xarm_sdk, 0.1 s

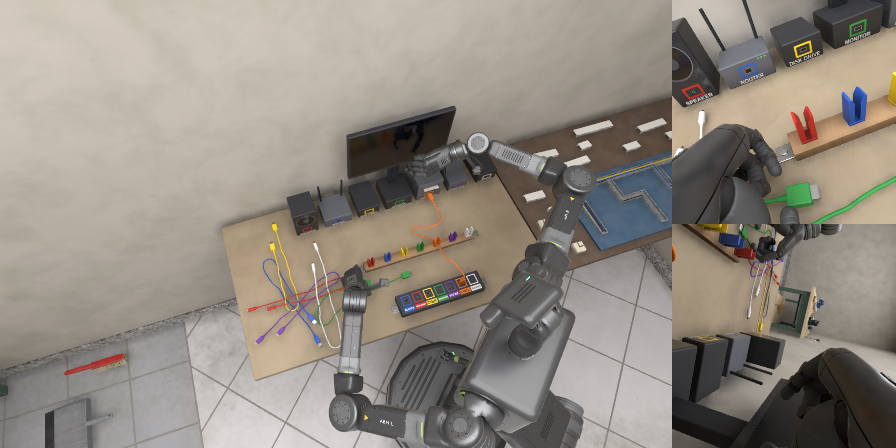R 514 -467 227, 84 -7 -53, 9 100 0, 29, tips 15 17 124, 15 78 126, 6 43 74, -10 40 66, -21 39 60. L 476 -80 22, -20 -27 -94, -80 61 0, 18, tips 17 -24 106, 17 -70 108, 7 -44 74, -10 -40 66, -21 -39 60. Base. Camera 223 415 1461, 28 -39 -88, -85 -53 -4
right.set_servo_cartesian([513.7, -466.7, 227.4, 179.5, 58.0, 174.7])
right.set_gripper_position(256)
right.move_thumb(14.6, 16.6, 124.1)
right.move_index(14.9, 77.6, 125.6)
right.move_middle(6.1, 43.4, 74.0)
right.move_ring(-10.0, 40.0, 66.1)
right.move_little(-21.3, 39.3, 59.9)
left.set_servo_cartesian([476.1, -80.2, 21.7, 179.9, -19.6, -127.2])
left.set_gripper_position(163)
left.move_thumb(17.1, -23.6, 106.2)
left.move_index(16.9, -70.4, 107.5)
left.move_middle(6.6, -43.5, 73.9)
left.move_ring(-9.9, -40.4, 65.9)
left.move_little(-21.5, -39.0, 59.7)
base.move(0.0, 0.0, 0.0)

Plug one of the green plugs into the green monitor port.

right.set_servo_cartesian([513.6, -466.5, 227.5, 179.6, 58.0, 174.7])
right.set_gripper_position(255)
right.move_thumb(15.0, 17.3, 124.1)
right.move_index(15.1, 76.8, 124.9)
right.move_middle(6.2, 43.4, 73.8)
right.move_ring(-9.7, 39.9, 65.7)
right.move_little(-21.0, 38.8, 59.7)
left.set_servo_cartesian([475.9, -81.4, 22.0, 180.0, -19.9, -127.7])
left.set_gripper_position(165)
left.move_thumb(17.0, -23.4, 106.2)
left.move_index(16.9, -70.3, 107.6)
left.move_middle(6.6, -43.3, 73.4)
left.move_ring(-9.9, -40.5, 66.0)
left.move_little(-20.9, -39.0, 59.0)
base.move(0.0, 0.3, 0.0)
